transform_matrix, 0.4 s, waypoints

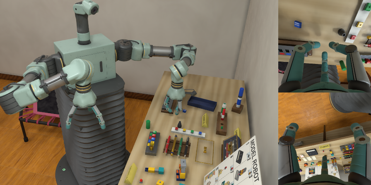R 424 -156 215, 0 0 -100, 0 100 0, 142, tips 0 -82 147, 71 41 147, -71 41 147. L 382 343 63, 0 0 -100, 99 -15 0, 28, tips 0 22 146, 19 -11 146, -19 -11 147. Base. Camera 1360 -450 944, -73 43 -53, 50 87 1
right matrix: -1.000 0.001 -0.003 0.424 0.001 1.000 0.000 -0.156 0.003 0.000 -1.000 0.215; gripper: 0.142; thumb: 0.000 -0.082 0.147; index: 0.071 0.041 0.147; middle: -0.071 0.041 0.147
left matrix: 0.150 0.989 0.002 0.382 0.989 -0.150 0.000 0.343 0.000 0.002 -1.000 0.063; gripper: 0.028; thumb: 0.000 0.022 0.146; index: 0.019 -0.011 0.146; middle: -0.019 -0.011 0.147
base: 0.000 0.000 0.000

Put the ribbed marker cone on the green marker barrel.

right matrix: -1.000 0.001 -0.002 0.425 0.001 1.000 0.001 -0.156 0.002 0.001 -1.000 0.215
left matrix: -0.194 0.981 0.000 0.435 0.981 0.194 0.007 0.333 0.007 0.001 -1.000 0.077; index: 0.019 -0.012 0.147
